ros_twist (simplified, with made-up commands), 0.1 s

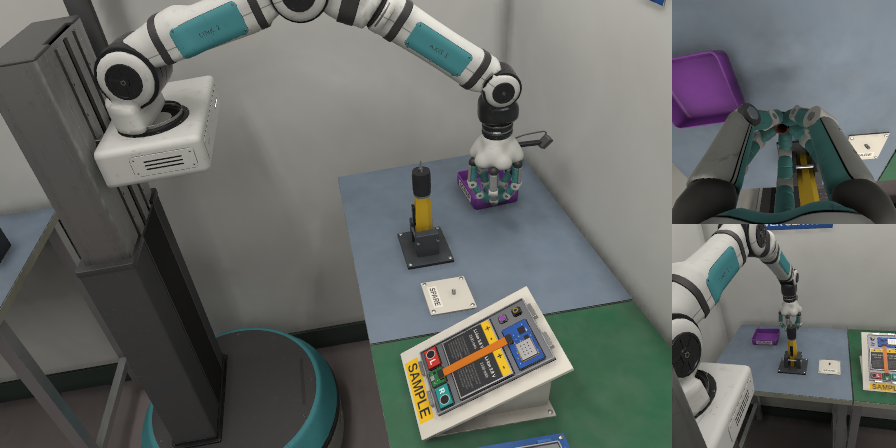R 736 -96 91, 0 0 -100, -87 -49 0, 12, tips 0 -15 146, 11 -5 145, 8 9 146, -8 13 145, -17 -4 146. Camera 382 -1022 776, 1 80 -60, 98 -11 -14

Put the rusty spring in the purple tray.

twist: {linear: {x: 0.066, y: 0.218, z: 0.032}, angular: {x: 0.00, y: 0.00, z: 0.00}}
gripper: {position: 0.000}
thumb: {thumb_x: 0.000, thumb_y: 0.000, thumb_z: 0.000}
index: {index_x: 0.000, index_y: 0.012, index_z: -0.001}
middle: {middle_x: -0.011, middle_y: 0.005, middle_z: 0.008}
ring: {ring_x: -0.013, ring_y: -0.012, ring_z: 0.001}
little: {little_x: 0.000, little_y: -0.015, little_z: 0.010}
